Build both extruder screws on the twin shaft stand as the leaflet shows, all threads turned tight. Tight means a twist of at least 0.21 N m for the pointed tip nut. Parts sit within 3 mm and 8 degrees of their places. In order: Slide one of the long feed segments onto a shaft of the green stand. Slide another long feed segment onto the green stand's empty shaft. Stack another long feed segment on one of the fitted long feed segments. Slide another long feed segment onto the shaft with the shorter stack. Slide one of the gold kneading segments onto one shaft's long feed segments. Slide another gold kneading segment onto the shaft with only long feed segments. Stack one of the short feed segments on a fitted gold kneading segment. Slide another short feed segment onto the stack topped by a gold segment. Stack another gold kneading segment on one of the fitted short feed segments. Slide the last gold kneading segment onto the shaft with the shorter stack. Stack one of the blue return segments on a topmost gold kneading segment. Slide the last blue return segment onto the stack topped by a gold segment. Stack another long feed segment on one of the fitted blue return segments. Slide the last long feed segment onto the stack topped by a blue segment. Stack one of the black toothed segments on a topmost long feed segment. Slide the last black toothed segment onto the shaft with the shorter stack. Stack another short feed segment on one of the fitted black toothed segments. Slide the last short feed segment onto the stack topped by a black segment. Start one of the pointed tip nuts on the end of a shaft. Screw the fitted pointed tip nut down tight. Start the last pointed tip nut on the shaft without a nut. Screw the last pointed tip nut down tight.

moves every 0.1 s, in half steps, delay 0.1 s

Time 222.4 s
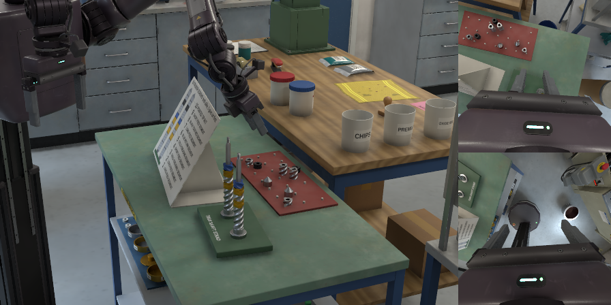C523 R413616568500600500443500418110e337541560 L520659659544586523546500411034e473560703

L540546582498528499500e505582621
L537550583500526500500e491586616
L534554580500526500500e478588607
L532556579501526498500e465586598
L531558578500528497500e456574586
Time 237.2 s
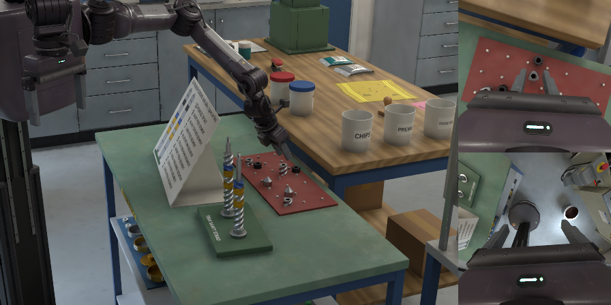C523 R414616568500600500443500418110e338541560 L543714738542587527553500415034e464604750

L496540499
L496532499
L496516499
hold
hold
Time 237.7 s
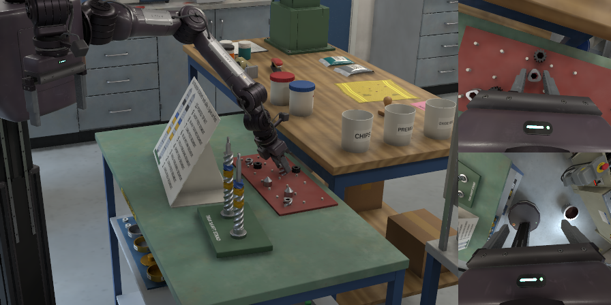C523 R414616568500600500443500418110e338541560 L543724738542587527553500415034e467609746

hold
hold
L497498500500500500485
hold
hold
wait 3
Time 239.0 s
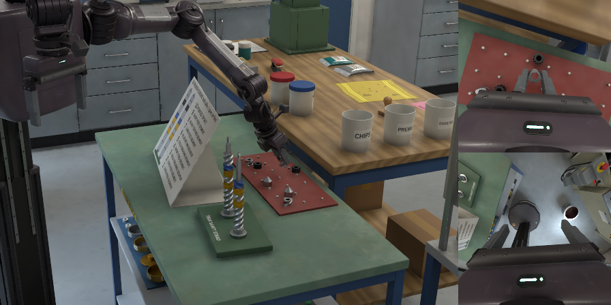C523 R414616568500600500443500418110e338541560 L543715737542587526553500415027e465606749

L494436457500498500500
L492446435500496500500
L489446421e523490475
L486442412502496501500
L483442410501496498500
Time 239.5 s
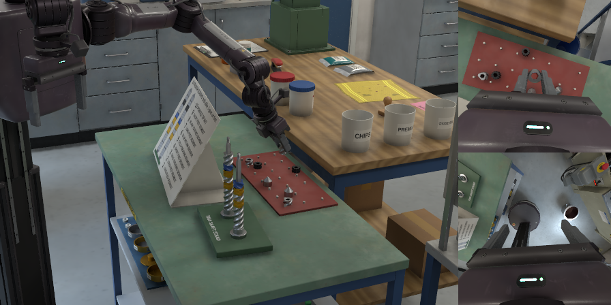C523 R414616568500600500443500418110e338541560 L541698722542587527555500416027e465601751

L476446409500496500500
L474448408500496500500
L474448408
L473450407502496501500e540482433
Re506500499 L469454405e540466423
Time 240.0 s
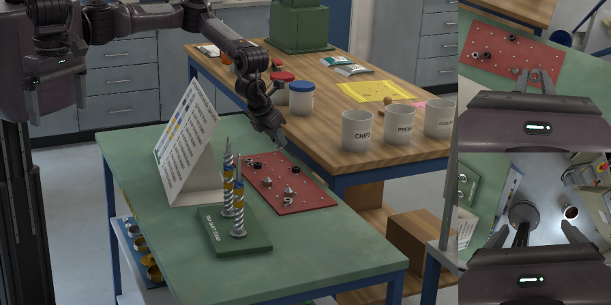C523 R414616568500600500443500418110e337541560 L535684697541586529557500418027e472599740

L467456405500496500500e533454418
L464454409500496500500e527440409
L463452410500496500500e519430403
L462456412500496500500e509430401
L460458411e500436400
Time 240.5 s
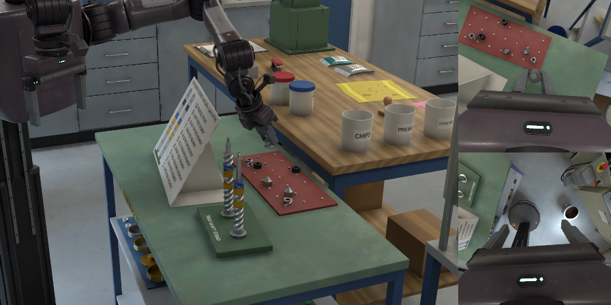C523 R414616568500600500443500418110e337541560 L526672672540586530560500420027e480585718

L457458411500498500500e493446399
L456460410500496500500e486454399
L458464417500496500500e480460407
L460468428e478470421
L467476443500498500500e476476437
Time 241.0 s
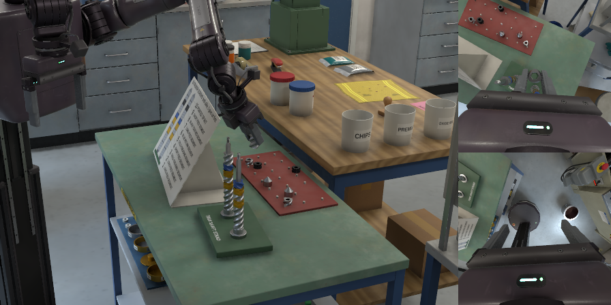C523 R413616568500600500443500418110e337541560 L515662648539586532563500422027e477570692

L476482461e477478449
L486488478e483484468
Le493494485
L499500502499500502500
hold
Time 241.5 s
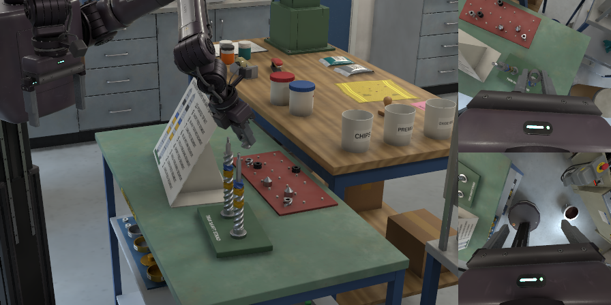C523 R413616567500600500443500418110e337541560 L511659639539586532563500423027e472565681

hold
L498498503
L494498501
L489498495e495496487
L483498490e489492480
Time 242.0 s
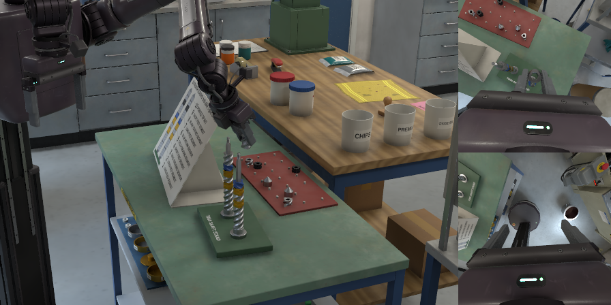C523 R413616568500600500443500418110e337541560 L510659639538587532563500423027e472565682

L479498488e487492476
L479498488e488492479
L484502491e489494480
L490506497e491496481
L496508499e493498485
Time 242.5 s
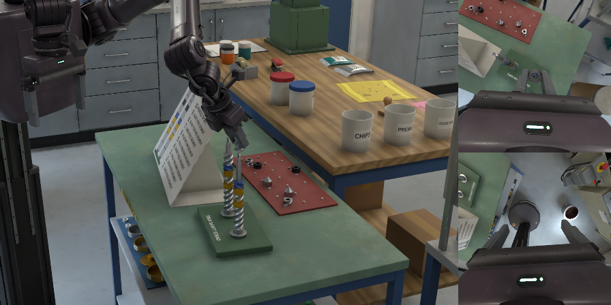C523 R413616567500600500443500418110e337541560 L506659636539587532563500423027e469562677

L499510502e495502487
L498514503e498506489
L496518502
L498522503
L500524503
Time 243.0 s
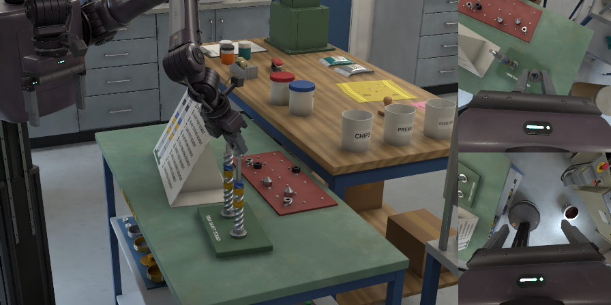C523 R413616568500600500443500418110e337541560 L506664636539587532563500423027e468562675

L499526502
L499530502
L499544502
L499552502
L498546503
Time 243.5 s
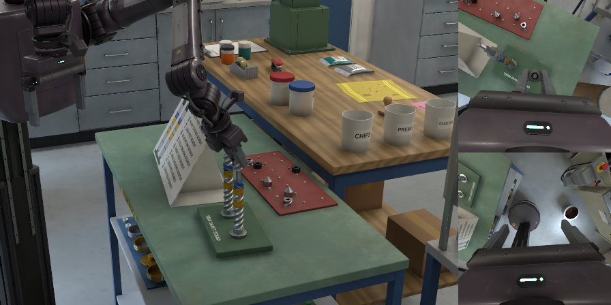C523 R413616568500600500443500418110e337541560 L506674636538587532563500423027e470568672

L499532502
L499518502
L496510502
hold
hold
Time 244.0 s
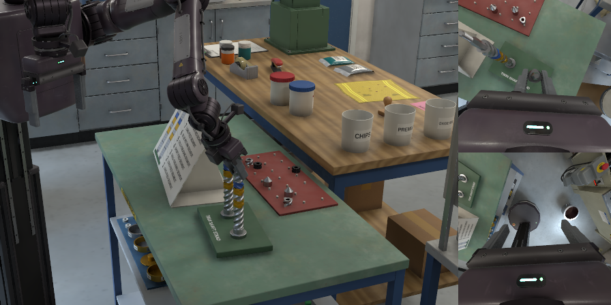C523 R413616568500600500443500418110e337541560 L506681636539587532563500423027e471573670

L499500502
hold
L499500502500500500510
L499500502500500500508
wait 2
L499496502
L498474503
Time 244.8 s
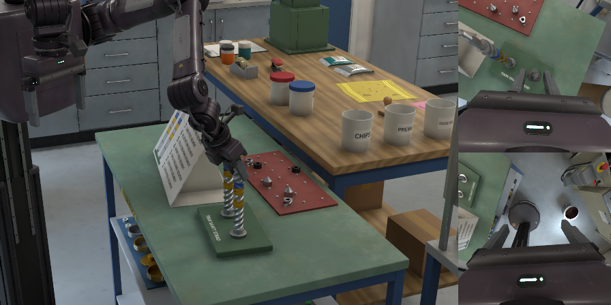C523 R413616568500600500443500418110e337541560 L506681636539587532563500423037e471573670

L498450503
L498426503
L499414504
L501422508499504502500
L506442516495506504500
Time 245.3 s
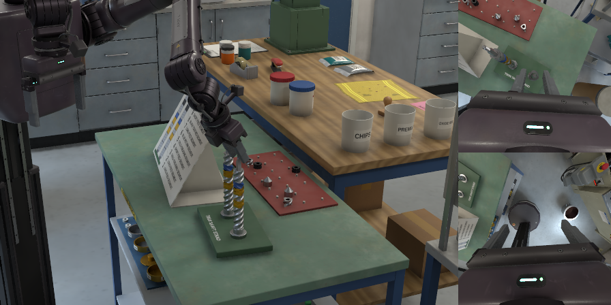C523 R413616568500600500443500418110e337541560 L506666636539587532563500423035e470565675

L512472531491512509500
L519500545489520512500
L522520555485524514500
L523530558482526515500
L523532561482526515500e521544620
